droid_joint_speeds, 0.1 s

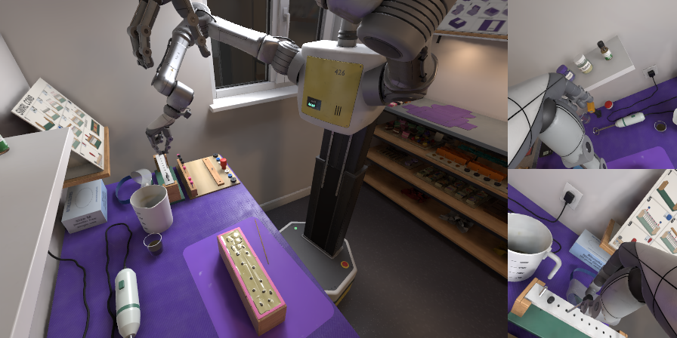R joints 104 77 -124 104 -122 40 -97, 626 -384 205, 3 -1 -100, 97 -25 4, 1, tips 16 38 134, 18 60 136, 7 49 68, -11 46 60. L joints 111 38 -62 88 78 -98 72, 675 -6 606, 0 0 -100, -100 0 0, 104, tips 9 10 133, 25 -112 135, 6 -113 135, -11 -113 131. Torso joints 881. Base. Camera 893 461 687, -54 -61 -58, -74 67 -1

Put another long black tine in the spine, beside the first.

[-0.12, -0.07, 0.01, -0.10, -0.09, -0.08, 0.07, 1.00, 0.000, 0.000, 0.000, 0.000, 0.000, 0.000, 0.000, 0.000, 0.000, 0.000, 0.000, 0.000, -0.02, 0.02, 0.00, 0.06, -0.01, 0.00, 0.03, 0.00, 0.000, 0.000, 0.000, 0.000, 0.000, 0.000, 0.000, 0.000, 0.000, 0.000, 0.000, 0.000, 0.016, 0.000, 0.000, 0.00]
